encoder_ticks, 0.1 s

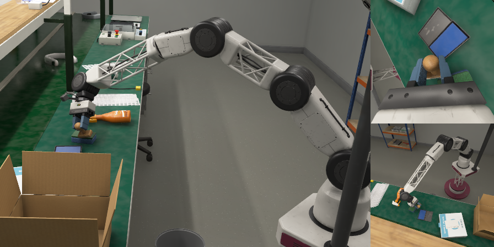R joints -18 46 13 63 39 80 80, 997 436 99, -44 51 -74, 90 31 -31, 29. Camera -471 1486 890, 60 -70 -39, -74 -67 6
1845,2569,2200,2765,2489,2956,2962,29

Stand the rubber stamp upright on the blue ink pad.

1844,2595,2197,2736,2555,3030,2843,0
